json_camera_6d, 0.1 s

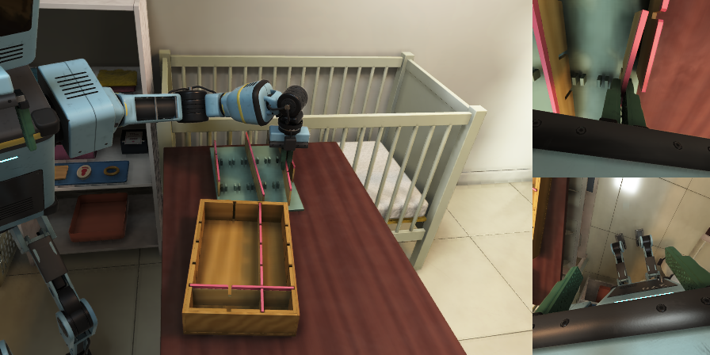R -419 -36 631, -7 81 58, -75 34 -57, 110. L 58 -37 1261, -7 82 57, 100 2 9, 4. Base. Camera 772, 7 -81 -58
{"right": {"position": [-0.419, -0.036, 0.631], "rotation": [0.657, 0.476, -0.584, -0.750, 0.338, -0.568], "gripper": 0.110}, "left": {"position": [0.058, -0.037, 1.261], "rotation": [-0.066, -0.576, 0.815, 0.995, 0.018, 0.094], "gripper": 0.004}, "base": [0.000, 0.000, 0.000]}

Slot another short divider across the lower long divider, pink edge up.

{"right": {"position": [-0.419, -0.036, 0.631], "rotation": [0.657, 0.476, -0.585, -0.750, 0.338, -0.568], "gripper": 0.110}, "left": {"position": [0.060, -0.070, 1.236], "rotation": [-0.062, -0.576, 0.815, 0.996, 0.020, 0.090], "gripper": 0.000}, "base": [0.000, 0.000, 0.000]}
